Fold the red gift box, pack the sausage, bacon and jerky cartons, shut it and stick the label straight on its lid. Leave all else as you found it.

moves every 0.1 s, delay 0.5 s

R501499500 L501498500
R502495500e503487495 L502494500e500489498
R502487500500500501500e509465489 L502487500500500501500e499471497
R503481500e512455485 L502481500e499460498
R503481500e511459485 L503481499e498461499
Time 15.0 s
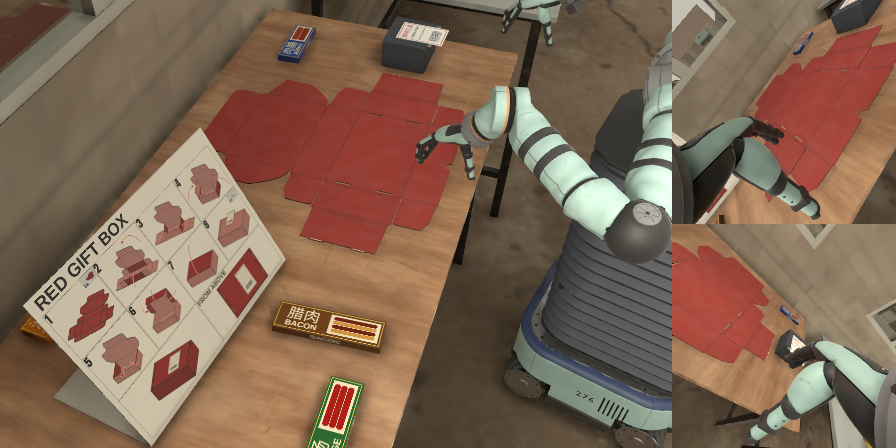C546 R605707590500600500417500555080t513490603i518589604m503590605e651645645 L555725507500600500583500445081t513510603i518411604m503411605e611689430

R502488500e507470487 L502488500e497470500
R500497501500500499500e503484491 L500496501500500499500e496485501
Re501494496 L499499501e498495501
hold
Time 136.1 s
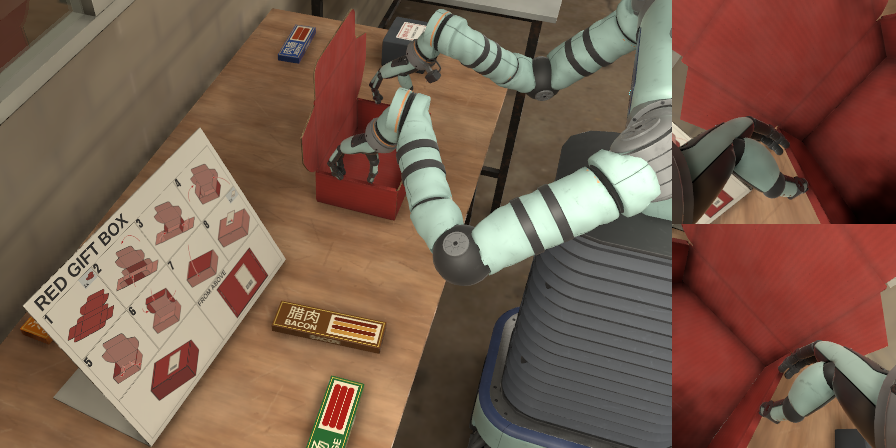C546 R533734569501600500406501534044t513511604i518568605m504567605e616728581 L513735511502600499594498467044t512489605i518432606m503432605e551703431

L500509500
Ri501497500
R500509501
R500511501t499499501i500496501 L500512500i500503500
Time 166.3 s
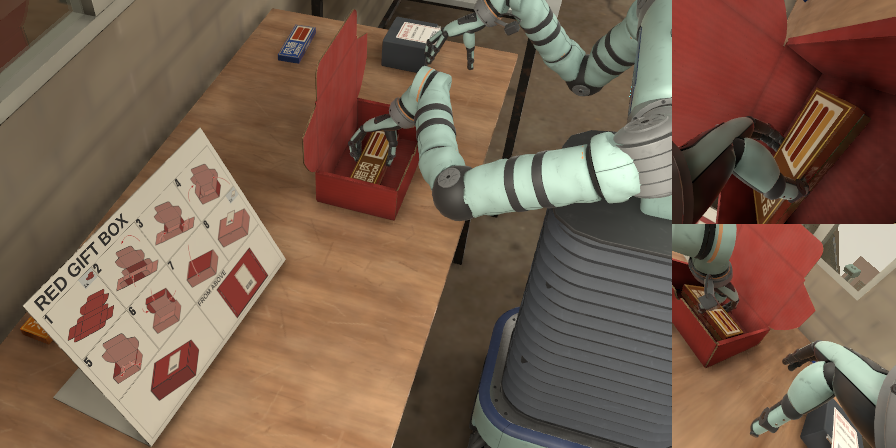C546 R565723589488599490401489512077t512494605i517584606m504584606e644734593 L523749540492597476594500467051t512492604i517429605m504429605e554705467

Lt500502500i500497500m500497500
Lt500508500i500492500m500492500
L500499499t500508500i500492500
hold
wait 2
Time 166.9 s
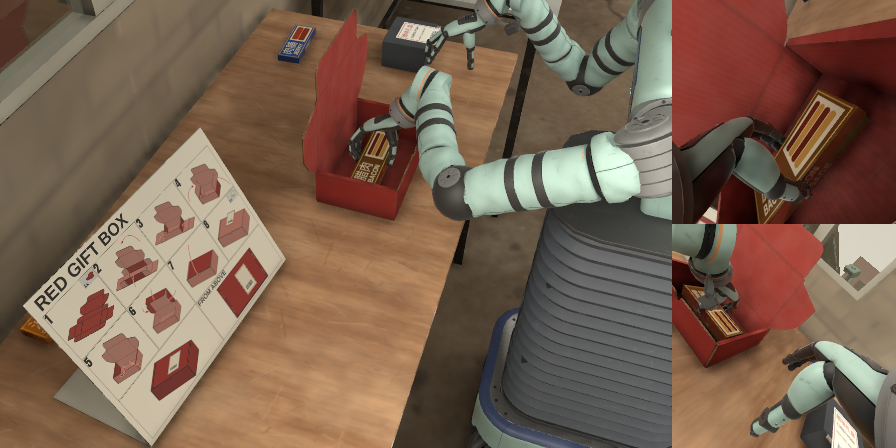C546 R565722589488599490401489512077t512494605i517584606m504584606e644734593 L523749540492597476594500467056t513495605i518426605m504426605e554705467

hold
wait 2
L501486499
L501464499
L501451497
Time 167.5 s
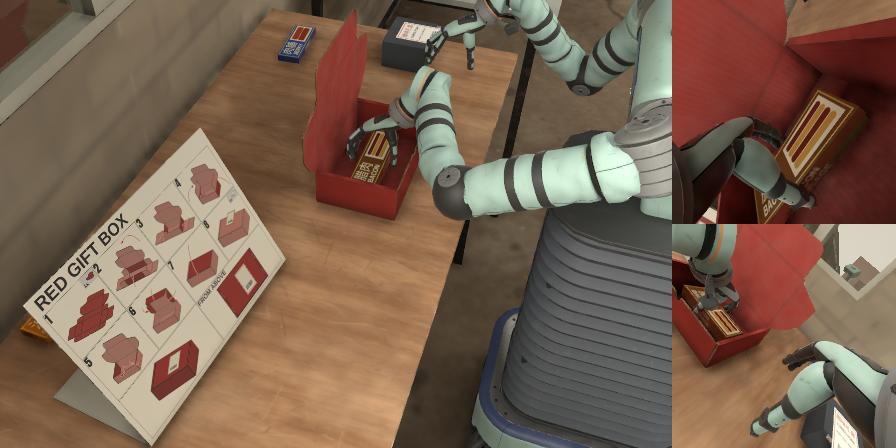C546 R565723589488599490401489512077t512494605i517584606m504584606e644734593 L523749540492597476594500467072t513503604i518418605m504419605e554705467

L501449495e491484501
L502460482501500500500e490490487
L504478462503502500500e492502462
L505491448506504499500
L505495443509505498500
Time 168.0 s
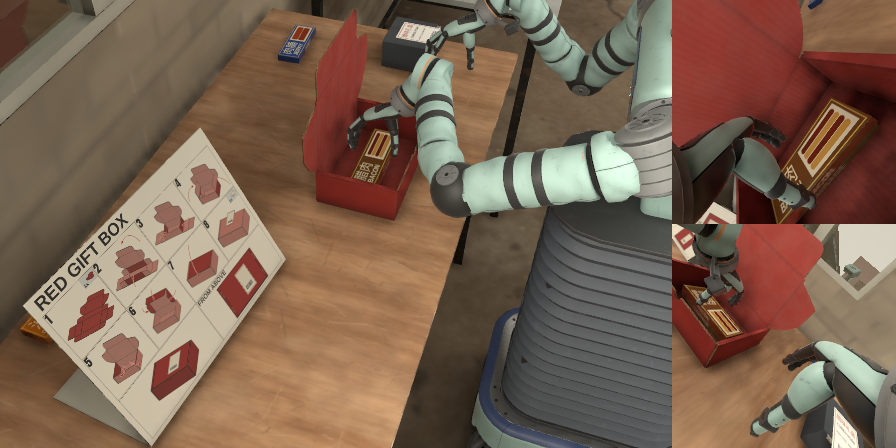C546 R565723589488599490401489512077t512494605i517584606m504584606e644734593 L523739540492597477594500466072t513503605i518418605m504419605e553703467

L505495442510506498500
L506495444510506499500
L506496444510506499500
L505496444511506498500
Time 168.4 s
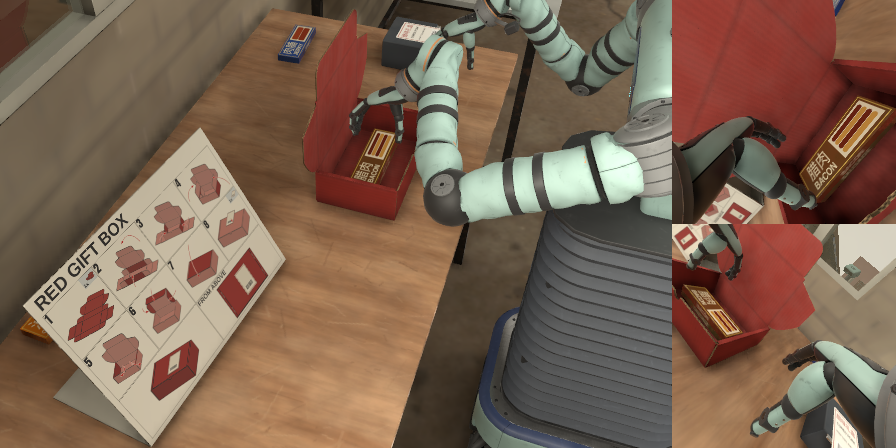C546 R565723589487599490401489512077t512494605i517584606m504584606e644735594 L524726529491598481593502464072t513503605i518418605m504419605e549701459

L505495444511506498500
L506495444510507499500
L505496457508505500500
L503497480504502500500
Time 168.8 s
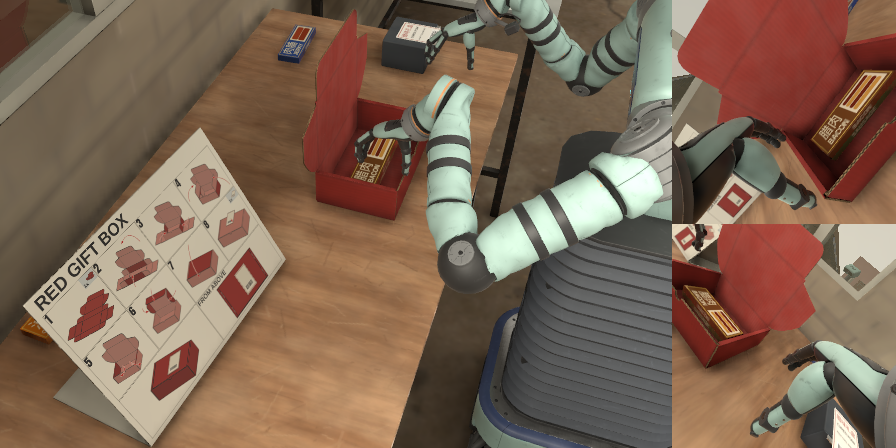C546 R565722588488599490401489512077t512494605i517584606m504584606e644734593 L526724505491600498590507456072t513503605i518418605m504419605e552704429

L501499496
hold
hold
hold
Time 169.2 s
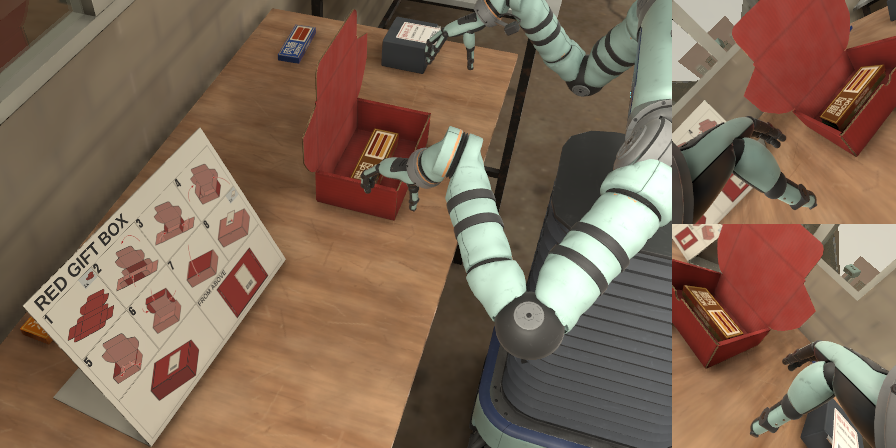C546 R565722588487599490401489512077t512494605i517584606m504584606e644734593 L527722482494599514585512449072t513503605i518418605m504419605e568699397

hold
hold
hold
hold
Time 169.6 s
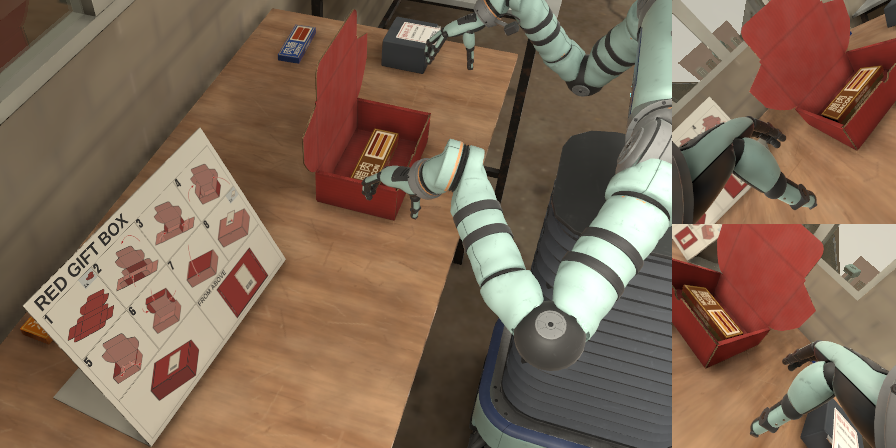C546 R565723589488599490401489512077t512494605i517584606m504584606e644734593 L527722479494599516585513448072t513503605i518418605m504419605e573697391

B500498503
B498490511
L502498501 B497479522
R504499504500500501500 B496469533
B494460544
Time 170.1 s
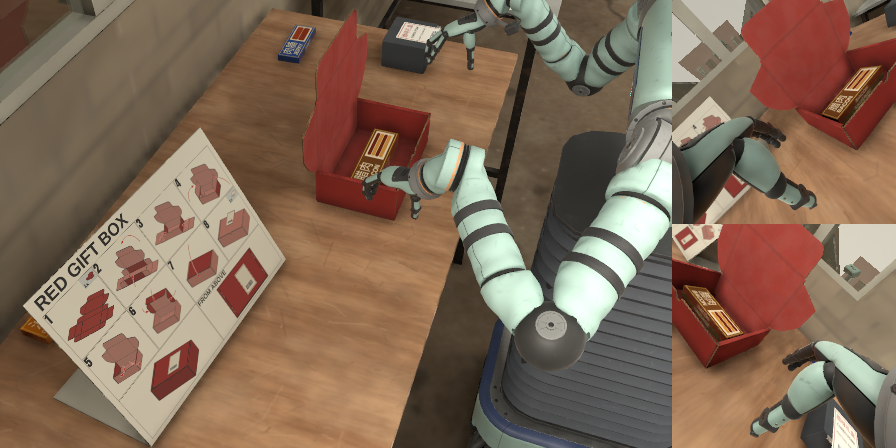C546 R565722588488599490401489512077t512494605i517584606m504584606e644734593 L528722479494599516585513449072t513503605i518418605m504419605e573697391

B494452553
B494445560
B493439566
B493436570
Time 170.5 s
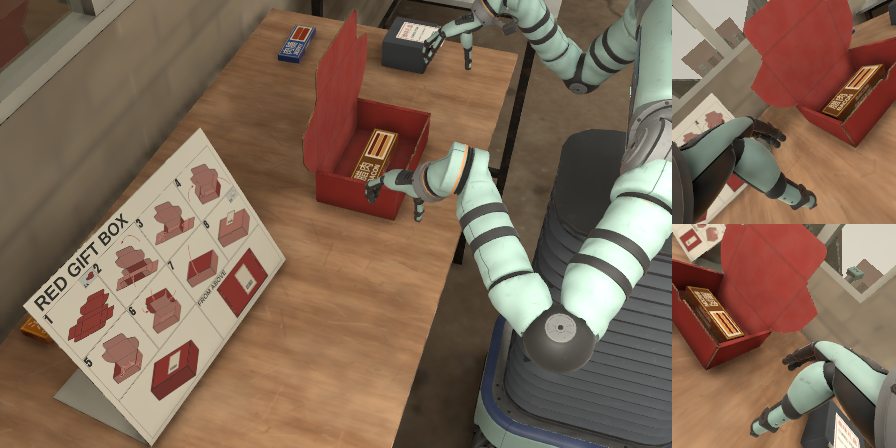C546 R564722588488599490401489509077t512494605i517584606m504584606e643734597 L530723478494598516587513452072t513503605i518418605m504419605e579697392

B493435571
R500499501 B493435570
B493437568
B493442563
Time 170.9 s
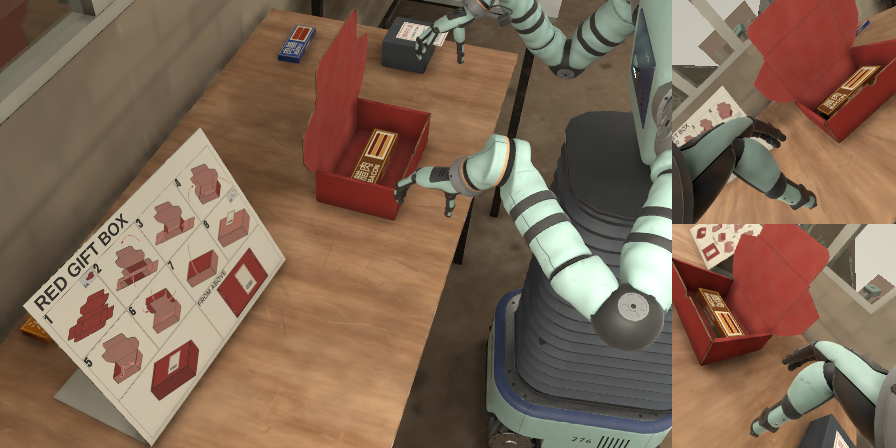C546 R560722593489599488401488493077t512494605i517584606m504584606e636735613 L544722478491599515593513466072t513503605i518418605m504419605e604697401

B494448557
B495456549
B495464540
B496474528
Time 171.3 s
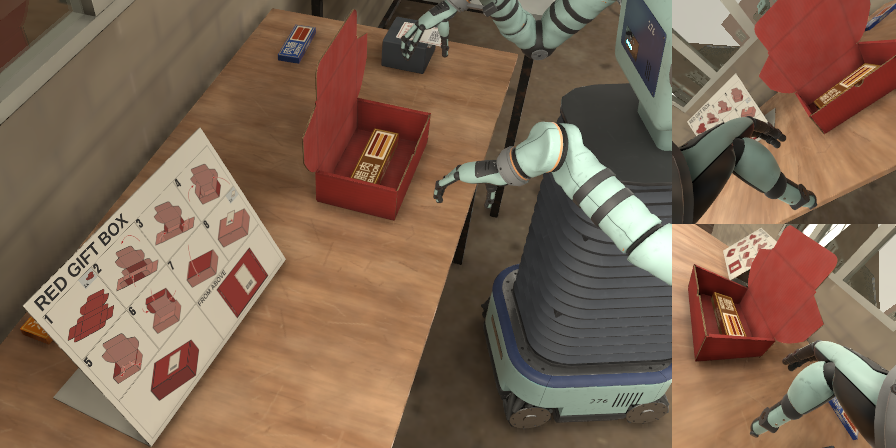C546 R552722597492599486405488472077t512494605i517584606m504584606e623735633 L561722482488599513598513487072t513503605i518418605m504419605e638697419

B498484517
hold
hold
hold
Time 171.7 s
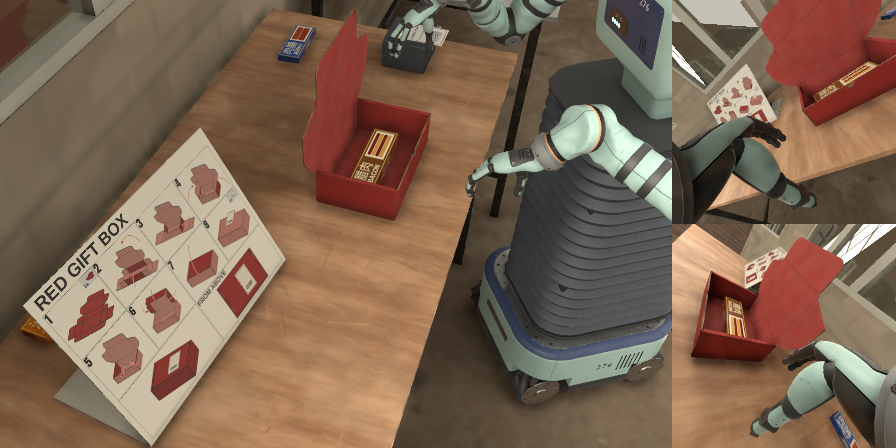C546 R545723599495599485411488455077t512494605i517584606m504584606e608735646 L574722488486599510599513504072t513503605i518418605m504419605e661697438

hold
hold
hold
hold
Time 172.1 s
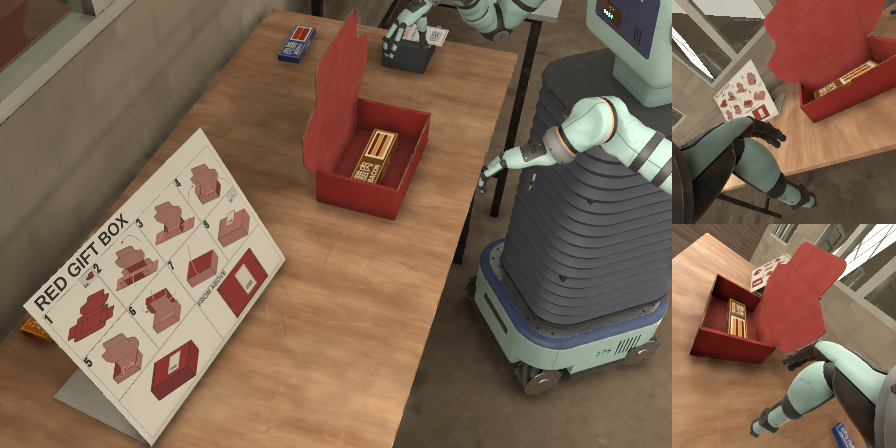C546 R543723600496599484414488450077t512494605i517584606m504584606e603735650 L579722490486599509599513510072t513503605i518418605m504419605e668697446

hold
R485501514500506499500
R470503529499512498500
R465504534499515498500e493496502
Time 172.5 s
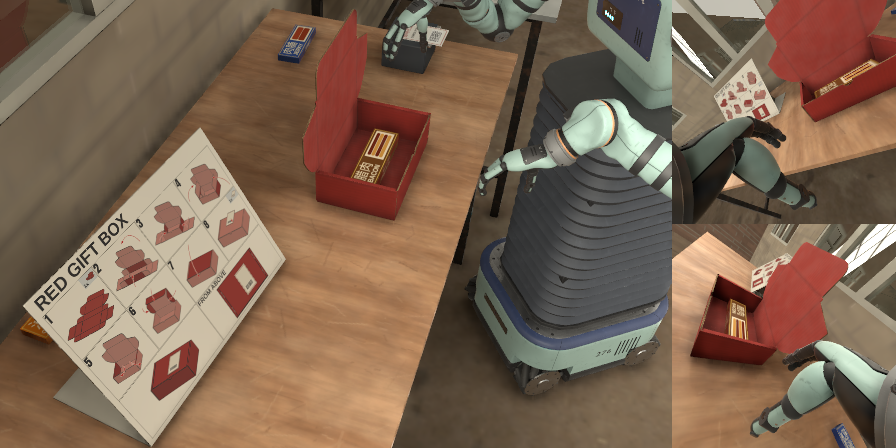C546 R543722599495599485414488450077t512494605i517584606m504584606e603735650 L579722489486599509599513510072t513503605i518418605m504419605e668697445

R464505534499515498500e492495500
R464504534499515498500e490493501
R465503534500515498500e488492501
R465503534500515499500
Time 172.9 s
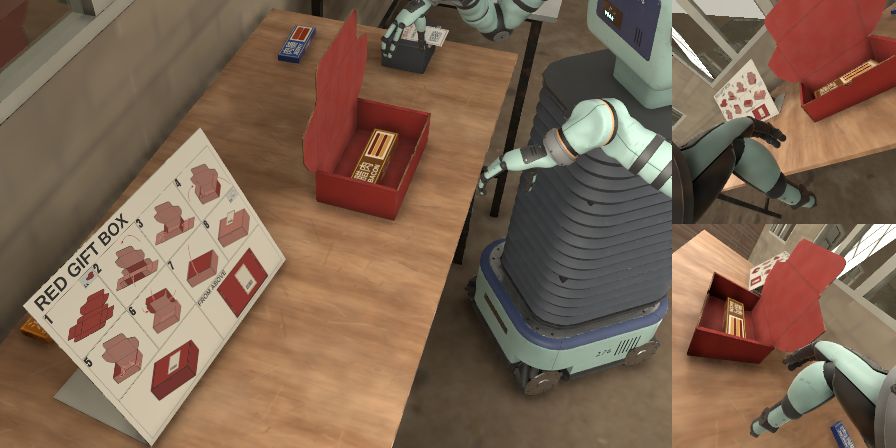C546 R540723601496599485412489453077t512494605i517584606m504584606e603734651 L579722489486599509599513510072t513503605i518418605m504419605e668697445

R464503534500514499500
R464504534500514498500
R465504534500515498500
R465503534500515499500
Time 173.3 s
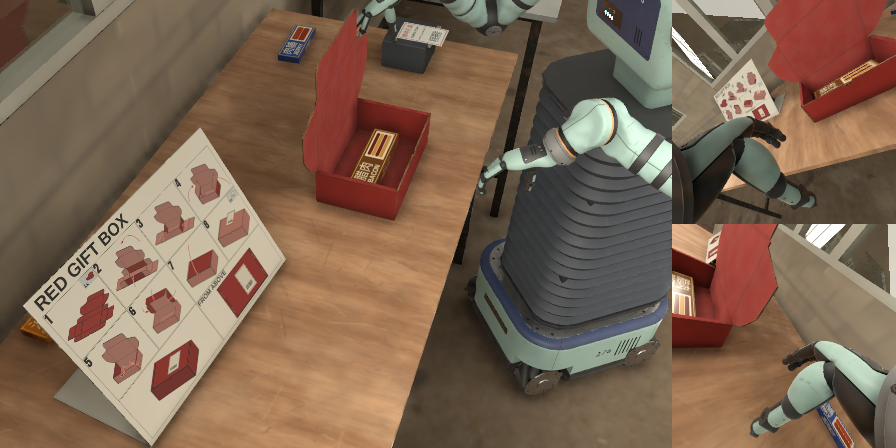C546 R524725616496599483404492474077t512494605i517584606m504584606e599731652 L579722489486599509599513510072t513503605i518418605m504419605e668697445

R465503534500515499500
R465504534500514499500
R465505534500513499500
R465505533500510500500
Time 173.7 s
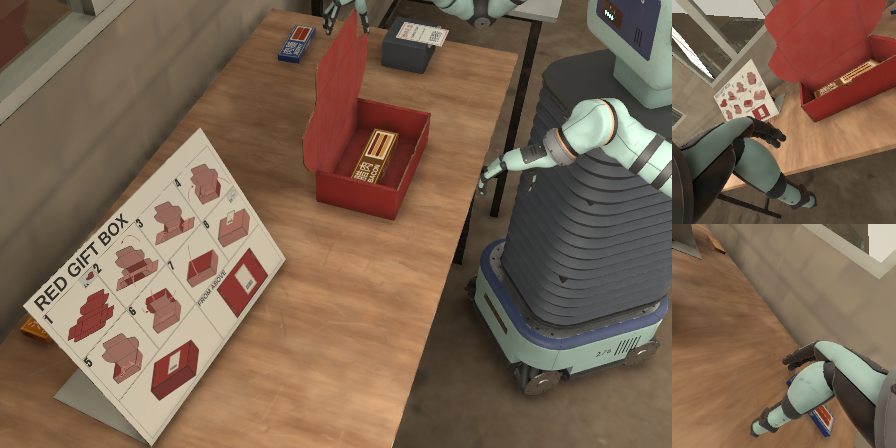C546 R508728631497599483400496495077t512494605i517584606m504584606e592726654 L579722489486599509599513510072t513503605i518418605m504419605e668697445

R467505531500505501500
R480502520501502501500
hold
R501498501
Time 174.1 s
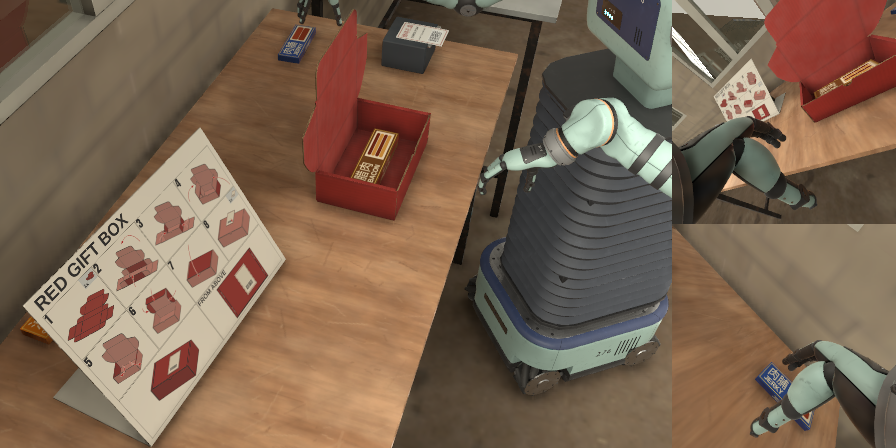C546 R493730646497598483401500516077t512494605i517584606m504584606e584718655 L579722489486599509599513510072t513503605i518418605m504419605e668697445

hold
R501501501
R499516504
R498531506
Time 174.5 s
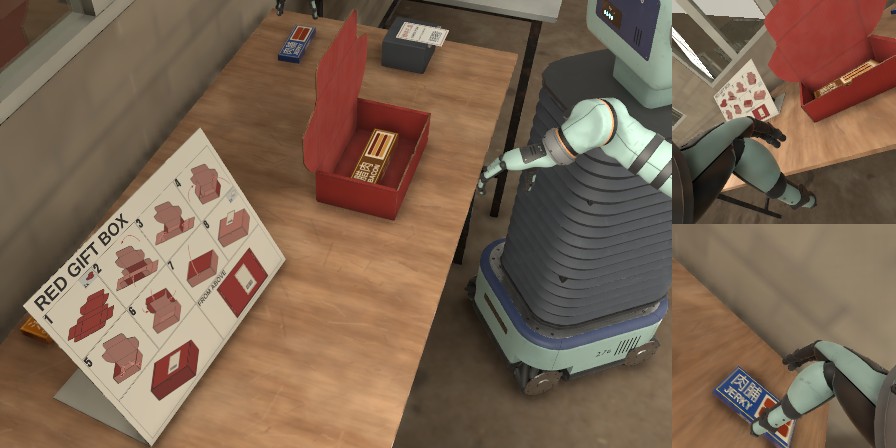C546 R480733658497598483403501525077t512494605i517584606m504584606e575707655 L578722489486599509599513510072t513503605i518418605m504419605e668697445

R499537505
R501536503
R501526500500501501500
R501515500
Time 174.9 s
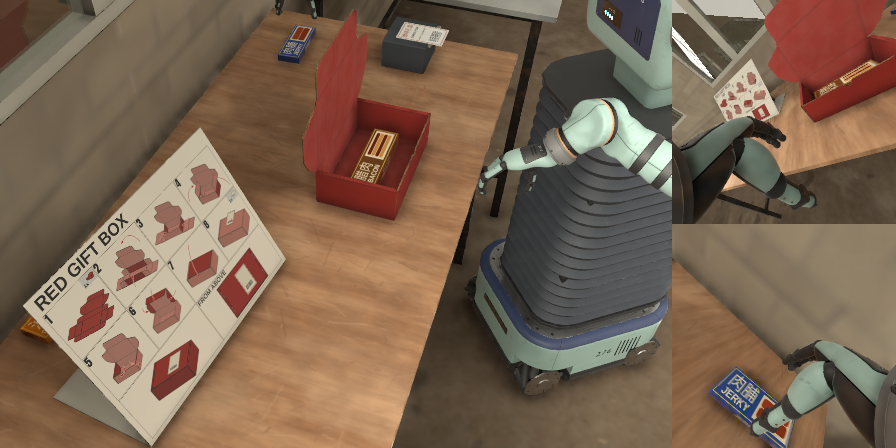C546 R480733658496599484403500525077t512494605i517584606m504584606e575707656 L579722489486599509599513510072t513503605i518418605m504419605e668697445

R502507500
R502503500500500500500
R501500500
hold
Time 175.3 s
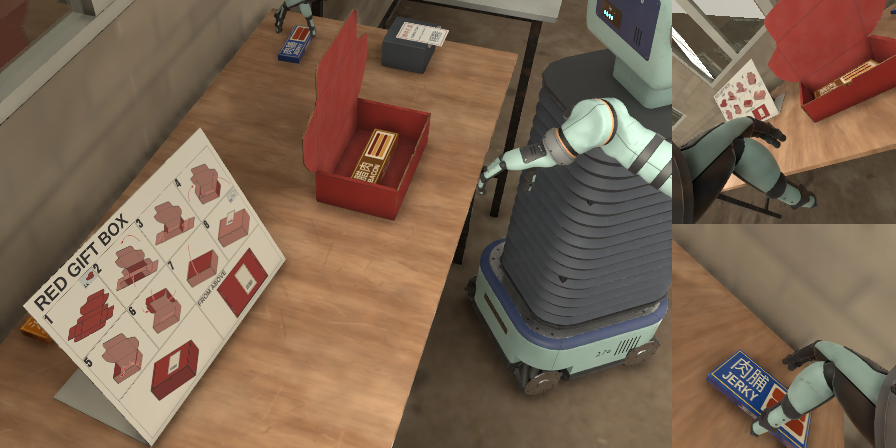C546 R479749660496599483403501525077t512494605i517584606m504584606e576709655 L578722489486599509599513510072t513503605i518418605m504419605e668697445

hold
hold
hold
hold
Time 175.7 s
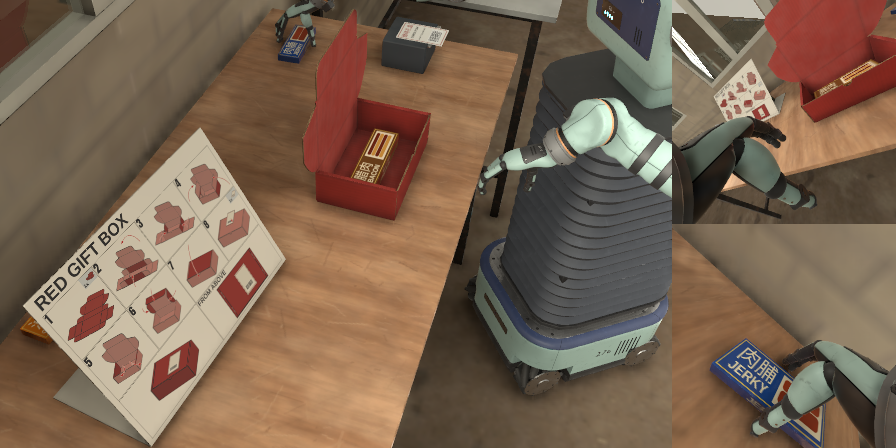C546 R479754660496599484403500526077t512494605i517584606m504584606e577710654 L579722489486599509599513510072t513503605i518418605m504419605e668697445

R502497500
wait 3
Rt500505500i500498500m500496500
hold
Ri500498500m500496500
Rt500503500i500497500m500496500
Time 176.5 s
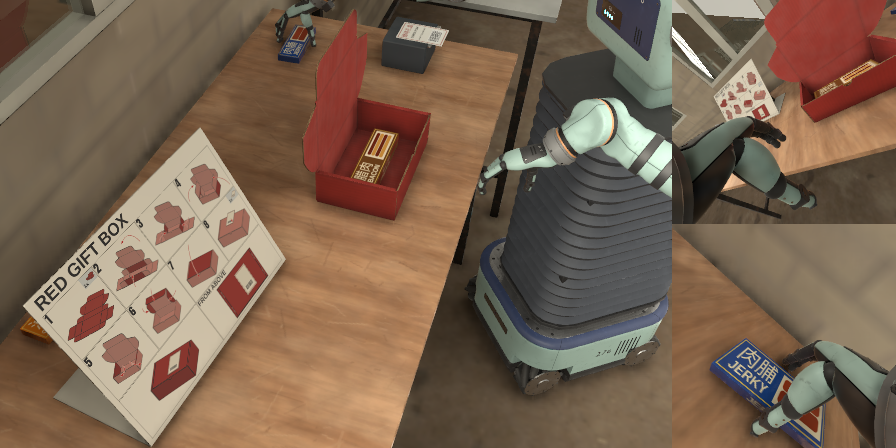C546 R479754660496599484403500526077t512494605i517584606m504584606e577710654 L579722489486599509599513510072t513503605i518418605m504419605e668697445

Rt500504500m500496500
Rt500504500m500496500
Rt500504500i500498500m500495500
Rt500504500m500495500
Rt500504500m500495500
Rt500504500i500498500m500495500
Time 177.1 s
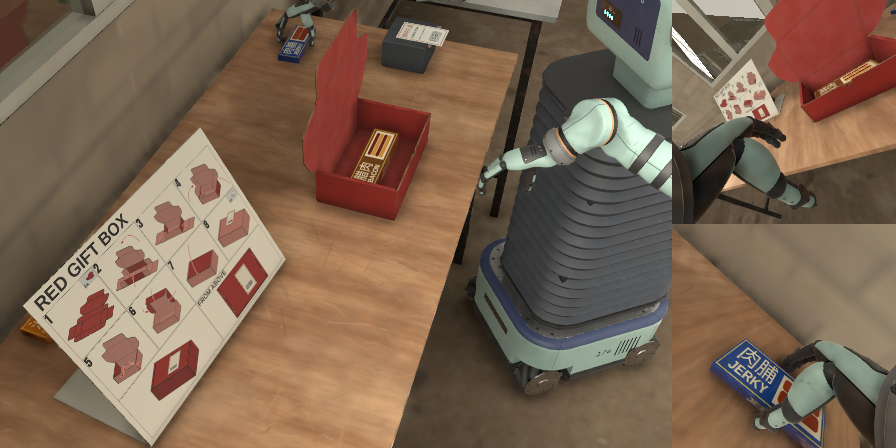C546 R479754660496599484403500526068t512499605i517581606m504579606e577710654 L579722489486599509599513510072t513503605i518418605m504419605e668697445

Rt500501500m500495500
Rt500499500m500500499
Ri500498500
hold
